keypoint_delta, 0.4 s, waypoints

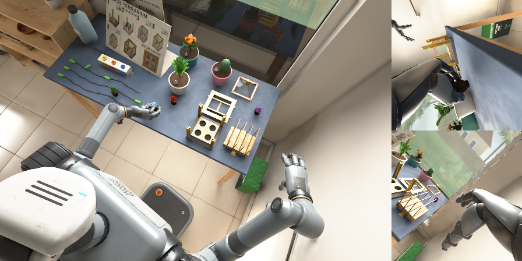R 344 763 118, 15 95 28, 18 -30 94, 96, tips 17 -13 122, 29 106 123, 6 107 125, -18 107 121. L -193 1022 502, 50 44 75, -84 4 54, 27, tips 16 -24 124, 25 -68 124, 6 -66 124, -14 -43 56. Base. Camera 1924, 3 94 34, 100 -3 0

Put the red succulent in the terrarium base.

R500500499500501500500501500t500500500i500500500m500500500r500500500 L500501499512499492486501508t501485497i499508498m500506498r500500500 B500500500
